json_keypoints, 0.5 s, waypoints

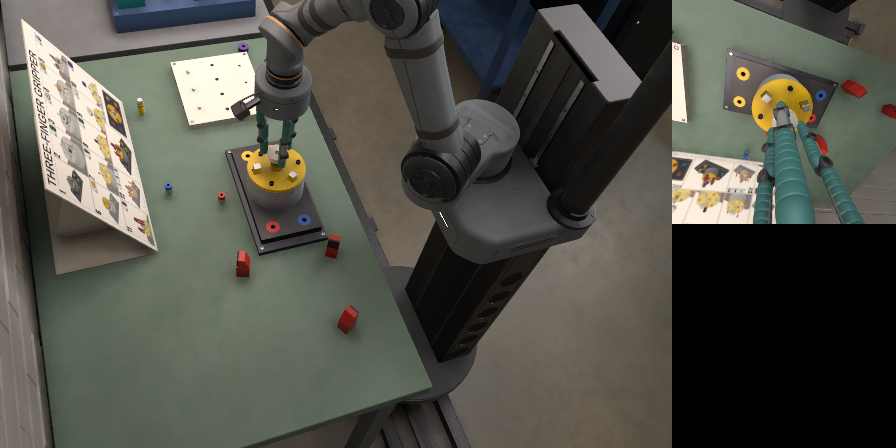R 391 -162 150, 0 0 -100, -86 52 0, 40. Base. Camera 679 626 1138, -28 -49 -82, -93 33 12
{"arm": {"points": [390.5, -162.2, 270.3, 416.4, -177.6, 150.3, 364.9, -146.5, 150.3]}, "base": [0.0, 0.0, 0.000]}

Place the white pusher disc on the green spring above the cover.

{"arm": {"points": [390.3, -162.1, 266.0, 422.9, -181.5, 146.1, 358.4, -142.5, 146.0]}, "base": [0.0, -0.6, 0.000]}
